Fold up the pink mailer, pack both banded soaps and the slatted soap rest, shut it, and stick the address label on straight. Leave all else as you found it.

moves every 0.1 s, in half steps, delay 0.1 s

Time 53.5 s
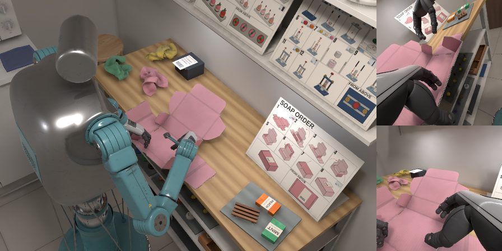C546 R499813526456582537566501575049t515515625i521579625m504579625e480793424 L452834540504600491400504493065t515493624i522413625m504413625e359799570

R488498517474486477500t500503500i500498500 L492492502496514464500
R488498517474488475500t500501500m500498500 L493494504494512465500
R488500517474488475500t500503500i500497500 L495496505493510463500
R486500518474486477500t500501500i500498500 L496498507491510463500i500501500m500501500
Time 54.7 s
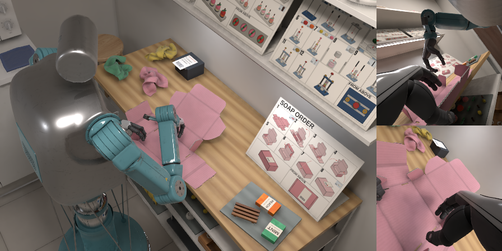C546 R494814533493599488550514586041t515519625i521575626m504576625e492792451 L452831543560576473422563504063t515492624i521414625m504414625e340787575

hold
hold
R498500499
L500498498
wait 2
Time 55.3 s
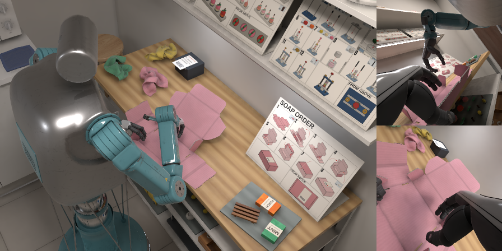C546 R493814533493599488550514586042t515519625i521575626m504576625e492792451 L452831543560576473422563504063t515492624i521414625m504414625e340787575

hold
R499528496511502493500t500502500i500498500 L505498497500494500500
R496556493520502487500t500507499i500496499m500498500 L509496494500490498500
R491574488522502487500t500502500i500499500m499500500 L510492491500488498500
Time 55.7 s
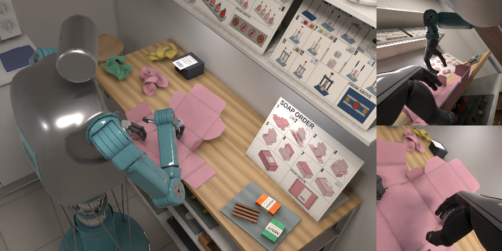C546 R493819532497600495551506586039t515520625i521573625m504575625e489793445 L453831542561576475422563501063t515492624i521414625m504414625e339789571

R489580488516500490500t500505499i500497500m500498500 L513492493500488500500
R485584489509500494500t500498500i500501500m500498500 L513494493502486500500
R483578490 L511494493502490500500
R472550486502500500500i500501500 L504494501500500500500
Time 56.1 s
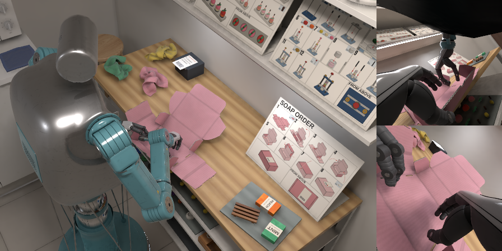C546 R491836530502600503552497586036t515522624i521572625m504573625e481796435 L456829541563575481423563495063t515492624i521414625m504414625e339791561

R463518484 L498494511500512500500
R459502483 L494494516500516498500
R464500486498500500500 L494496516500516500500
R496498501491500506500 L496498509500510500500
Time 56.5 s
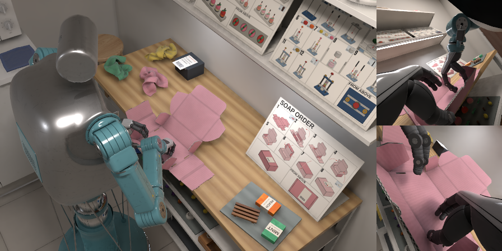C546 R483839527502600503551497586036t515522624i521573625m504573625e476797432 L455828543561575475423564503063t515492624i521414625m504414625e340788574

R538496520484500510500
R559494531480498513500e554490563
R557494532480498513500e550486562
R536508520e528492539
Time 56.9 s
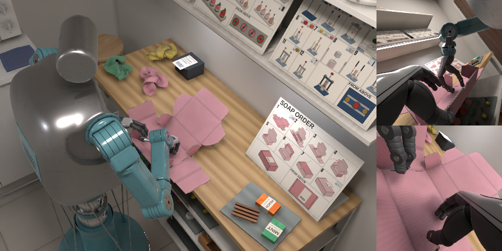C546 R492838532494599490550512586037t515521624i521573625m504573625e484796443 L455828544561575474423564504063t515492624i521414625m504414625e341788575

R512522507e505500513 L500500502t500502500i500498500m500498500
R502520500500500500500e496502501 L508492506501500504500m500497500
L518482514502498508500m500498500
Ri500503501 L527480520503498512500t500504500i500496500m500496500
